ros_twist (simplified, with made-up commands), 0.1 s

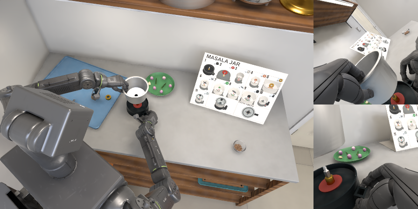R 525 130 24, 18 68 -71, 97 -25 0, 16, tips 12 23 104, 20 52 106, 5 52 105, -8 36 47, -18 35 43. L 496 246 173, 33 -22 -92, -76 52 -40, 0, tips 12 -32 105, 20 -43 106, 5 -45 105, -8 -36 47, -18 -35 43. Base. Camera 43 -269 1082, 45 31 -83, 62 -78 5

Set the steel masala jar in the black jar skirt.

right_twist: {linear: {x: 0.000, y: 0.000, z: 0.000}, angular: {x: 0.00, y: 0.00, z: 0.00}}
right_gripper: {position: 0.001}
right_thumb: {thumb_x: 0.000, thumb_y: 0.000, thumb_z: 0.000}
right_index: {index_x: 0.000, index_y: 0.000, index_z: 0.000}
right_middle: {middle_x: 0.000, middle_y: 0.000, middle_z: 0.000}
right_ring: {ring_x: 0.000, ring_y: 0.000, ring_z: 0.000}
right_little: {little_x: 0.000, little_y: 0.000, little_z: 0.000}
left_twist: {linear: {x: 0.000, y: 0.002, z: -0.010}, angular: {x: 0.00, y: 0.00, z: 0.00}}
left_gripper: {position: 0.000}
left_thumb: {thumb_x: 0.000, thumb_y: 0.000, thumb_z: 0.000}
left_index: {index_x: 0.000, index_y: 0.000, index_z: 0.000}
left_middle: {middle_x: 0.000, middle_y: 0.000, middle_z: 0.000}
left_ring: {ring_x: 0.000, ring_y: 0.000, ring_z: 0.000}
left_little: {little_x: 0.000, little_y: 0.000, little_z: 0.000}
cmd_vel: {linear: {x: 0.000, y: 0.000}, angular: {z: 0.00}}
